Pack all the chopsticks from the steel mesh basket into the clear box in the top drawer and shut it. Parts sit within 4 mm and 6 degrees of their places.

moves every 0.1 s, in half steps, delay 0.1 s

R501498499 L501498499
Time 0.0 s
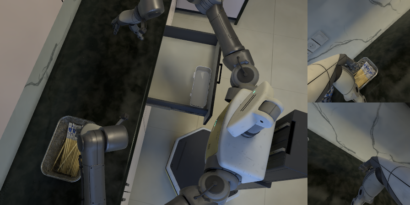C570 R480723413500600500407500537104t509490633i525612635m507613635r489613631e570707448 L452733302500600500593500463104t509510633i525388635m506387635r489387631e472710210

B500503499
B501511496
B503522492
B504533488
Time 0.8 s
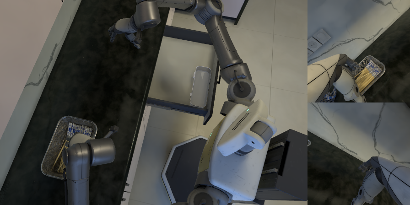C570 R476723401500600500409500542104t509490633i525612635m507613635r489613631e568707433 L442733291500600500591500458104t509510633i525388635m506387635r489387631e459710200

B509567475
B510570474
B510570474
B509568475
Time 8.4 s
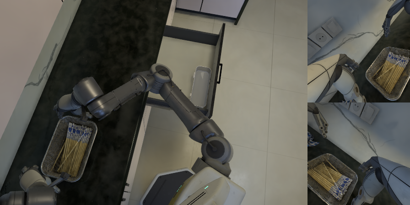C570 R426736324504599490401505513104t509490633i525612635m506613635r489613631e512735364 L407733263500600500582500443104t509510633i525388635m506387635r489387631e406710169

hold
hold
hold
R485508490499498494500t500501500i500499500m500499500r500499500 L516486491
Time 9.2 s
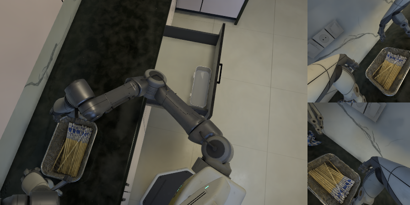C570 R420740320511599489401512509097t509494634i525607636m506608635r489608631e505737358 L412728259500600500582500443104t509510633i525388635m506387635r489387631e407706167

R429538462492488483500t502510500i500490500m500490500r500490500 L550452466e518458481
R429540462492488483500t502510500i500490500m500490500r500490500 L542460473e515466486
R430536465494488484500t502510500i500490500m500489500r500490500 L531472482e511472491
R433538464495488482500t500504500i500499500m500499500r500495500 L518486491e507482493
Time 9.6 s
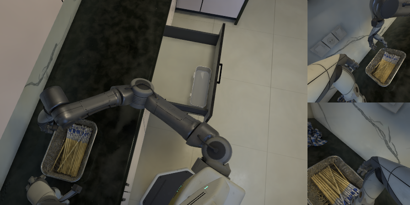C570 R404749312528595485404528499068t512509634i525592636m506593635r489593631e489732342 L423719252500600500582500443104t509510633i525388635m506387635r489387631e411697163

R438534467496490485500t501514499i500493499m500496499r500495500 Le502494497
R453528473497492491500t500501500i500498500m500497500r500498500
R469518481497494493500t500502500m500498500r500498500
R484508492t499497500i500499500m500498500
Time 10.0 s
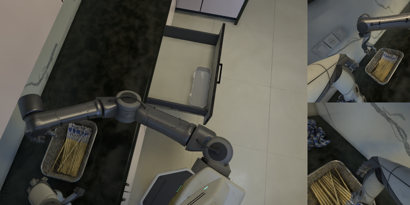C570 R393756305540590484408539491054t513517634i525587635m506588635r489587631e479726326 L423718251500600500582500443104t509510633i525388635m506387635r489387631e412695162

Rt500499500i500499500
hold
hold
hold
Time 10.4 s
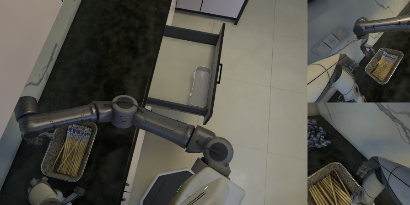C570 R391756305540590484409539490055t513516634i525586635m506586635r489587631e478726325 L424718251500600500582500443104t509510633i525388635m506387635r489387631e412695162

hold
L504496501
L506496502
hold
L504498501
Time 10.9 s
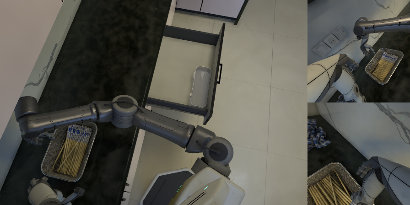C570 R391756304540590484408539490055t513515634i525586635m506586635r489587631e478726325 L424718251500600500582500443104t509510633i525388635m506387635r489387631e412695162

hold
hold
R507516497
R509536497
R512554496
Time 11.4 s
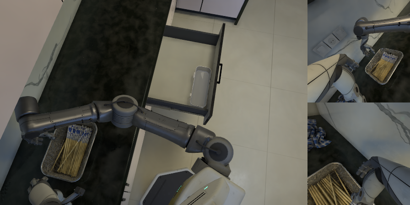C570 R391757304540590484408539490055t513515634i525586635m506586635r489587631e479727325 L424717251500600500582500443104t509510633i525388635m506387635r489387631e412695162

R512556496
R515552496
R519544496
R522538496
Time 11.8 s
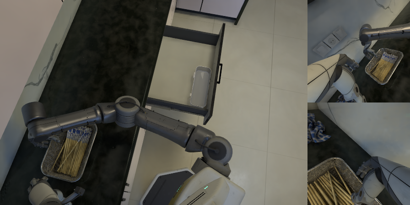C570 R393769303540590484408539490055t513515634i525586635m506586635r489587631e481736328 L424718251500600500582500443104t509510633i525388635m506387635r489387631e412695162

R525532495
R523528494
R521524495
R514514497
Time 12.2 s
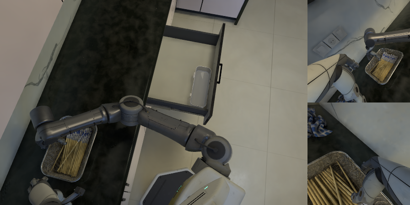C570 R397776302540590484408539490055t513515634i525586635m506586635r489587631e484743332 L424717251500600500582500443104t509510633i525388635m506387635r489387631e412695162

hold
hold
hold
Rt502514500i501491500m500492501r500491500
Rt502515501r500492501
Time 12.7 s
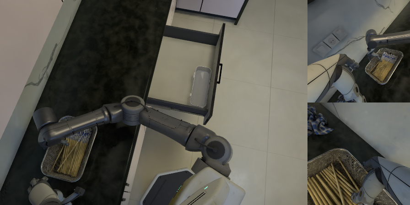C570 R399778302540590484408539490055t513515634i525586635m506586635r489587631e485745333 L424718251500600500582500443104t509510633i525388635m506387635r489387631e412695162

Rt505527495i500491500m500492500r500492501
Rt506531489i499502500m500492500r500491500
Rt506530487i499493500r500490499
Rt506527483i499491500m500496500
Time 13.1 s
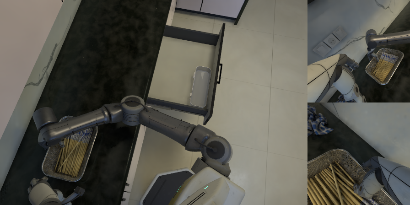C570 R399778302540590484409539490011t519550627i525580636m506574636r489574632e485745332 L424718251500600500582500443104t509510633i525388635m506387635r489387631e412695162

Rt506524480i500491499
Rt505521480i500490498
R502498501t505519480i500486497
Rt504517484i499485497m500497498
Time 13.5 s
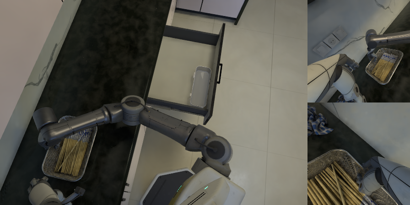C570 R399778302540590484408539490000t523566617i525579637m506574636r489569631e485745333 L424717251500600500582500443104t509510633i525388635m506387635r489387631e412695162

Rt504516486m501495498r500498500
Rm501493497r499497500
R504494501m500492497r499496499
R504476501
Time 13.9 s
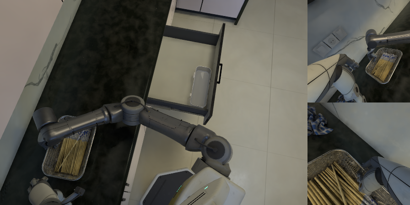C570 R399778302540590484408539490000t523567616i526579637m507574635r488570632e485745333 L424718251500600500582500443104t509510633i525388635m506387635r489387631e412695162

R506454499
R515434496501500506500
R528424495504500512500
R549420502505500521500e535494552
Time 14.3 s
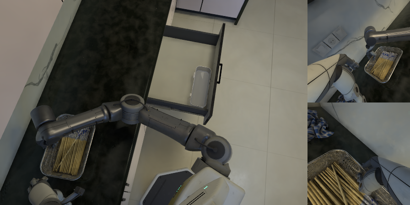C570 R400769302537592485407536491000t523567616i526579637m507574635r488569632e486742336 L424718251500600500582500443104t509510633i525388635m506387635r489387631e412695162

R568426514506500523500e550506565
R584452540505500518500e563514574
R590476563500500510500
R593496577499500504500
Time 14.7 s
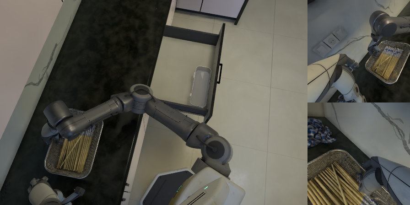C570 R413757307522597489403522492000t523567617i525579637m507574635r488569632e499745351 L424717251500600500582500443104t509510633i525388635m506387635r489387631e412695162

R592500582
R592500582500498500500
R592500582501498503500
R593500580
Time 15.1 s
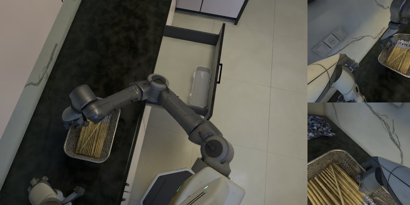C570 R431757323519598489402518492000t523567617i525579637m507574635r488569632e518750364 L424718251500600500582500443104t509510633i525388635m506387635r489387631e412696162

R593502580499500502500
R590500581501500503500
R590502581
R590500581502498501500
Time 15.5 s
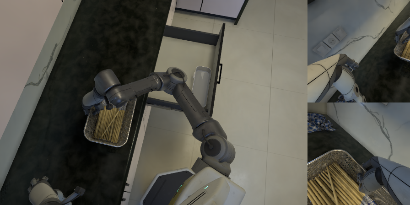C570 R447758337515598489401515492000t523567617i525579637m507574635r488569632e534753371 L424717251500600500582500443104t509510633i525388635m506387635r489387631e412696162

R592500582501498503500
R592500582e605510516
R591500579499500502500
R591500579501500503500
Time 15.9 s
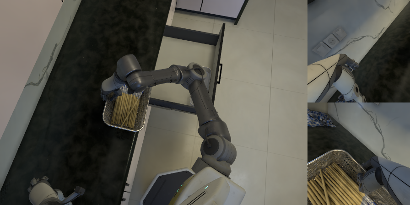C570 R468758356512599490401511491000t523567617i525579637m507574635r488569632e561754377 L424717252500600500582500443104t509510633i525388635m506387635r489387631e412695162

R590500581
R590500578502500501500
R590500578501500503500
R590500578501500503500e581498487
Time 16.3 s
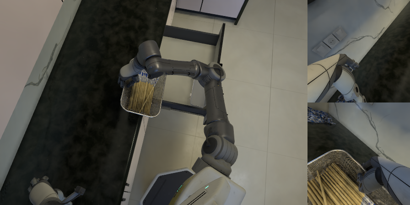C570 R484759370509599490401509491000t523567617i525579637m507574635r488569632e578753377 L424717252500600500582500443104t509510633i525388635m506387635r489387631e412696162

R590500578501500503500
R590500578502498501500
R590500578502498501500
R588500577502500501500
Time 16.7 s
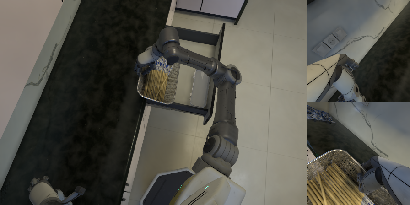C570 R504760389505599491401504490000t523567617i525579637m507574635r488569632e598753372 L424717252500600500582500443104t509510633i525388635m506387635r489387631e412696162

R588502577501500503500
R584518572502500504500
R578538563503500507500
R561560546503500509500e524552472
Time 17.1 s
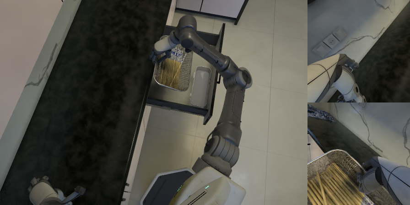C570 R522763405501600491400500490000t523567617i525579637m507574635r488569632e608755368 L424717252500600500582500443104t509510633i525388635m506387635r489387631e412696162

R540576530503500509500e517564468
R523588513505500511500e514566466
R513592502504500512500
R508592496504500512500
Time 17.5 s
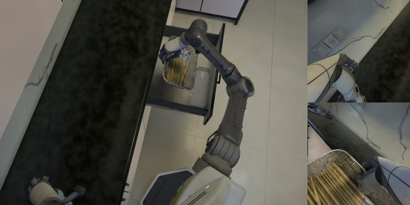C570 R529779411492599494401491490000t523567617i525579637m507574635r488569632e612769360 L424717252500600500582500443104t509510633i525388635m506387635r489387631e412696162

R505586496503500509500
R503568495504500508500
R503546495503500507500
R502522497
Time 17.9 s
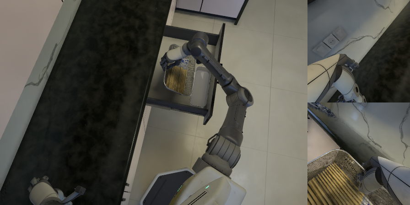C570 R530794410485599495402484490000t523567617i525579637m507574635r488569632e613777355 L424717252500600500582500443104t509510633i525388635m506387635r489387631e412696162

hold
hold
hold
hold
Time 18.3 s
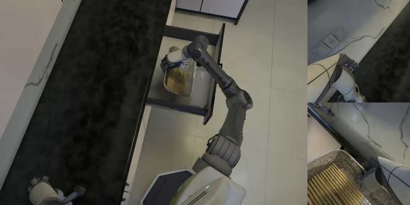C570 R530798410483598496402482490000t523567617i525579637m507574635r488569632e613779353 L424717252500600500582500443104t509510633i525388635m506387635r489387631e412695162

R499494497
R499494494
R499494494
hold
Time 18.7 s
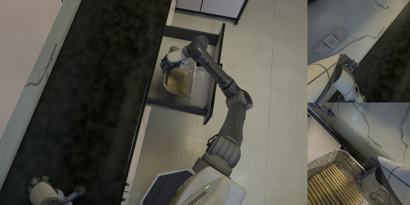C570 R530798410483598496402483490000t523567617i525579637m507574635r488569632e613779353 L424717252500600500582500443104t509510633i525388635m506387635r489387631e412695162

hold
R516498494501500506500
R531502490503502514500
R546506485505504521500
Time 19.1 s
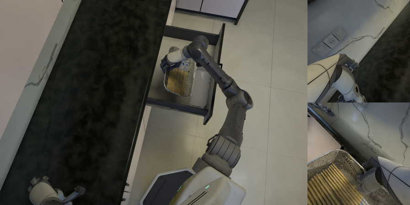C570 R531798410482598496402481490000t523567617i525579637m507574635r488569632e614780352 L424717252500600500582500443104t509510633i525388635m506387635r489387631e412695162

R554510484506504526500
R557510483507504529500
R557508483506504531500
R552498484506502531500
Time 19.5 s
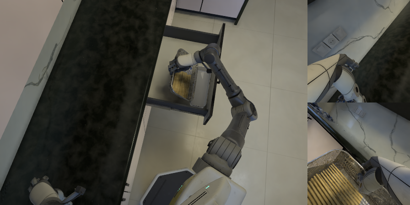C570 R540800407464593501407464491000t523567617i525579637m507574635r488569632e621788340 L424717252500600500582500443104t509510633i525388635m506387635r489387631e412696162

R548492487508500532500
R539486488508500532500
R533486491507500529500
R530486491506500526500
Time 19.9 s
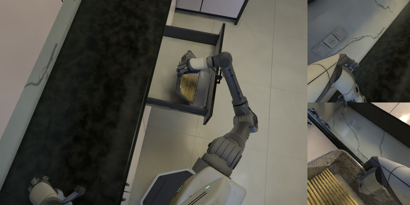C570 R549799405443582506418444490000t523567617i525579637m507574635r488569632e623796329 L424717252500600500582500443104t509510633i525388635m506387635r489387631e412696162

R527486492506500523500
R526486491504498522500
R524486492504498522500
R527486492504500522500
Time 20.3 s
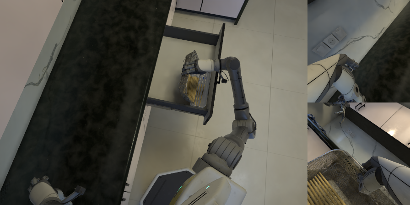C570 R554796404429570509429430487000t523567617i525578637m507574635r488569631e622800324 L424717252500600500582500443104t509510633i525388635m506387635r489387631e412696162

R527488492505500521500
R526488491505500521500
R526490491505498521500
R527490492504500522500
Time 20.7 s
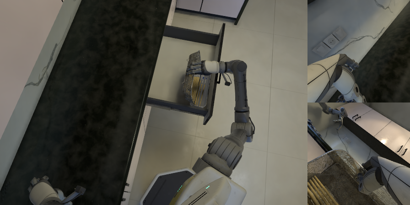C570 R559793403419558512441421485000t523567617i525578637m507574635r488569631e620803321 L424717252500600500582500443104t509510633i525388635m506387635r489387631e412696162

R527492492504500522500
R527494492505500521500
R528496490505498521500
R530496491506500523500
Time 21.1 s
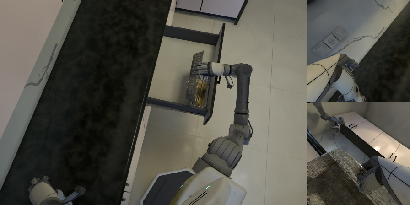C570 R565792402411544513454413482000t523567617i525578637m507574635r488569632e617806319 L424717252500600500582500443104t509510633i525388635m506387635r489387631e412696162

R533496491506500526500
R537496489507500529500
R541494486508498532500
R539494488508498532500
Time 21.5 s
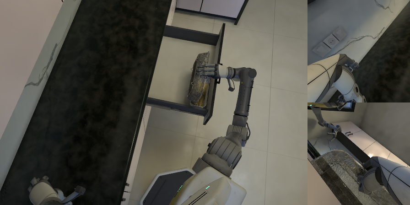C570 R572790400404523515473406477000t523567617i525578636m507574635r488569632e613808318 L424717252500600500582500443104t509510633i525388635m506387635r489387631e412696162

R536496490505500528500
R527496492505500521500
R517496492503500514500
R508496496
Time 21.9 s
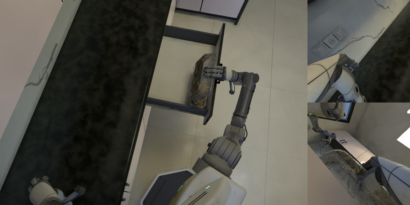C570 R578789398401507516489404474000t523567617i525578636m507574635r488569632e611809318 L424717252500600500582500443104t509510633i525388635m506387635r489387631e412696162

R502498497501498503500
R501496498
hold
hold
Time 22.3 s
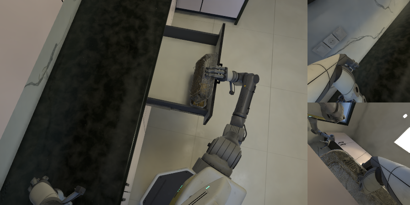C570 R580789398401503515493404473000t523567617i525578636m507574635r488569632e610809319 L424717252500600500582500443104t509510633i525388635m506387635r489387631e412696162

R491492499499500494500
R480486501497500486500
R469480503495500475500
R463474504494502469500
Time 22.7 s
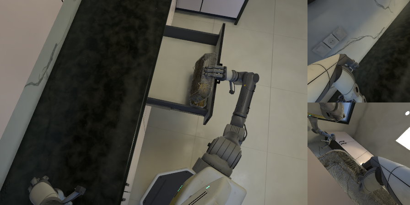C570 R578788399401508515488404474000t523567617i525578636m507574635r488569632e611809319 L424717252500600500582500443104t509510633i525388635m506387635r489387631e412696162

R458474505492502466500
R455474506491502463500
R454478507491500463500
R451482508491500463500e536472515
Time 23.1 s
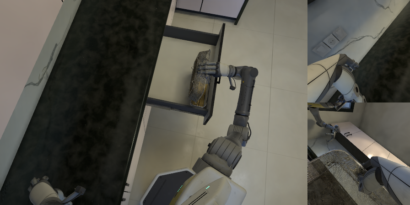C570 R569785400406532514465408480000t523567617i525578636m507574635r488569632e616806318 L424717252500600500582500443104t509510633i525388635m506387635r489387631e412696162

R453486509491500463500
R453490509491502463500
R453490509491502463500
R451492508493500461500
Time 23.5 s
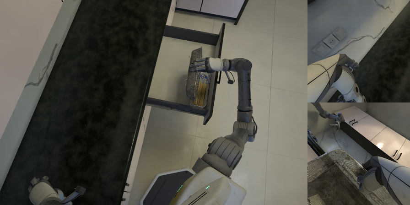C570 R558784403420559511440421486000t523567617i525578636m507574635r488569632e624798324 L424717252500600500582500443104t509510633i525388635m506387635r489387631e412696162

R451490508493500461500
R453488509491502463500
R451482508491502463500
R450474510493500461500
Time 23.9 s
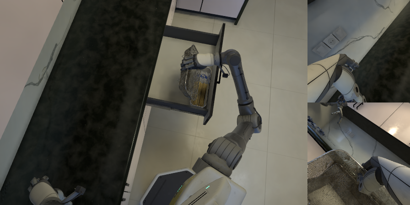C570 R549783405439579506421440490000t523567617i525578636m507574635r488569632e628788334 L424717252500600500582500443104t509510633i525388635m506387635r489387631e412696162

R450460510493500461500
R450448510493500464500
R451440508493500464500
R451436508491500463500
